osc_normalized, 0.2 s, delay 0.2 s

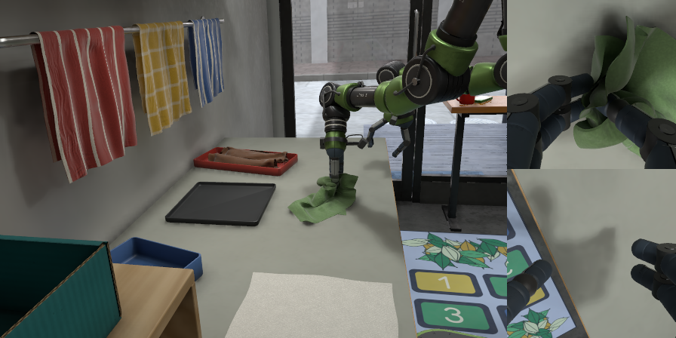R 359 -303 80, 37 0 -93, 93 1 37, 65, tips 0 -42 145, 12 41 147, -12 41 147. L 452 -47 52, 3 -13 -99, -18 97 -14, 0, tips 0 8 146, 12 -7 147, -12 -7 147. Base. Camera 161 1120 515, 40 -85 -33, -91 -40 -6

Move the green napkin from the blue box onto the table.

[0.000, 0.000, 0.000, 0.000, 0.000, 0.000, -0.04, 0.000, 0.000, 0.000, 0.000, 0.000, 0.000, 0.000, 0.000, 0.000, 0.005, -0.065, -0.034, 0.041, 0.008, 0.000, 1.00, 0.000, 0.000, 0.000, 0.000, 0.000, 0.000, 0.000, 0.000, 0.000, 0.000, 0.000, 0.000]
